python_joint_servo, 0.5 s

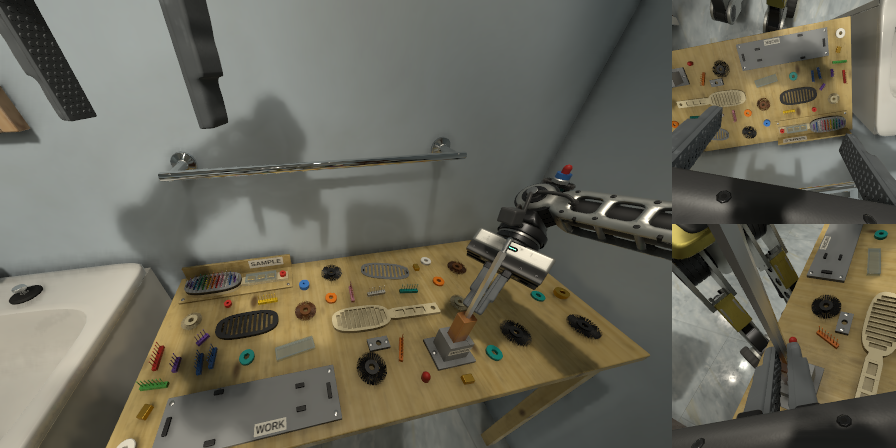R joints 93 37 -110 71 -34 96 -117, 413 -161 909, -63 47 -62, 59 80 0, 8. L joints -10 138 56 104 -32 105 -128, 278 199 1220, 0 0 -100, 0 100 0, 110. Torso joints 356. Base. Camera 126 18 1246, 80 17 -58, 21 -98 0
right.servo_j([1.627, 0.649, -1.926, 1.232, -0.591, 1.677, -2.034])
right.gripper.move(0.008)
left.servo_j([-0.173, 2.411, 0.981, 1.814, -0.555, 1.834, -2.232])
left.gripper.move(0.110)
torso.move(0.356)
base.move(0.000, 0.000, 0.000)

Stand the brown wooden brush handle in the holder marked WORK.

right.servo_j([1.613, 0.645, -1.926, 1.226, -0.598, 1.669, -2.043])
right.gripper.move(0.024)
